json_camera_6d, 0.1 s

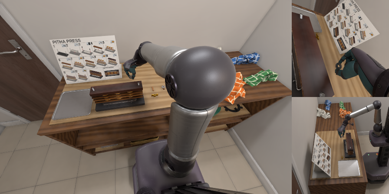R -96 -132 669, -2 59 81, -78 -52 36, 10, tips 15 29 125, 15 65 125, 6 44 69, -10 41 61, -21 40 55. Base. Camera 600, 0 -61 -79
{"arm": {"position": [-0.096, -0.132, 0.669], "rotation": [-0.630, 0.619, -0.469, -0.777, -0.518, 0.359], "gripper": 0.010, "thumb": [0.015, 0.029, 0.125], "index": [0.015, 0.065, 0.125], "middle": [0.006, 0.044, 0.069], "ring": [-0.010, 0.041, 0.061], "little": [-0.021, 0.040, 0.055]}, "base": [0.000, 0.000, 0.000]}

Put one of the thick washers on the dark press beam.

{"arm": {"position": [-0.150, -0.125, 0.631], "rotation": [-0.682, 0.583, -0.442, -0.731, -0.559, 0.392], "gripper": 0.000, "thumb": [0.015, 0.036, 0.123], "index": [0.016, 0.059, 0.124], "middle": [0.006, 0.044, 0.069], "ring": [-0.010, 0.041, 0.061], "little": [-0.021, 0.040, 0.055]}, "base": [0.000, 0.000, 0.000]}
